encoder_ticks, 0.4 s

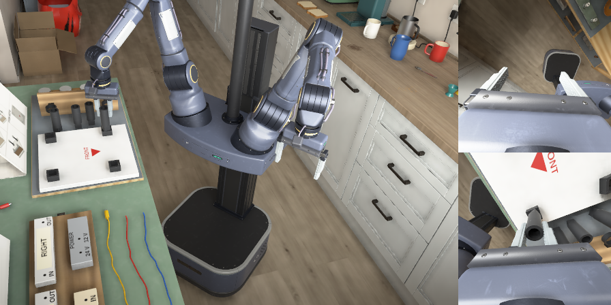R joints -14 5 -34 118 -20 53 -40, 336 -343 960, 0 0 -100, 54 -84 0, 31. L joints 16 0 -3 89 -19 84 -19, 356 416 1114, 0 0 -100, 0 -100 0, 110. Torso joints 501. Base. Camera 1268 657 1879, -69 -35 -63, -51 85 9
1885,2104,1664,3386,1817,2656,1589,31,2231,2049,2011,3062,1832,3008,1837,110,501,0,0,2048

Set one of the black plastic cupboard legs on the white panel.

1887,2110,1664,3381,1819,2655,1587,20,2231,2049,2011,3062,1832,3008,1838,110,501,0,0,2048
